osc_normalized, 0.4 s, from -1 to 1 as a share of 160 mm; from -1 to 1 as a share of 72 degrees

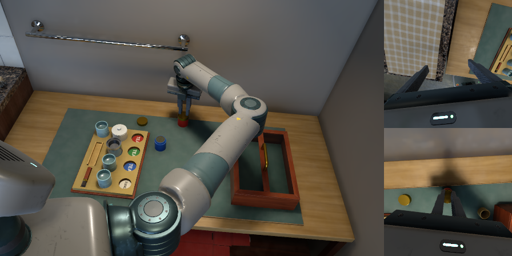R 700 -484 74, 12 -7 -99, -50 -87 0, 20. L 646 276 280, 0 0 -100, 0 -100 0, 128. Base. Camera -227 -185 1015, 64 -24 -73, -27 -96 8

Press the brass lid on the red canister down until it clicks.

[0.008, -0.006, 0.090, 0.001, 0.002, 0.000, 0.10, 0.007, -0.007, -0.002, 0.000, 0.000, 0.000, -1.00, 0.000, 0.000, 0.000]
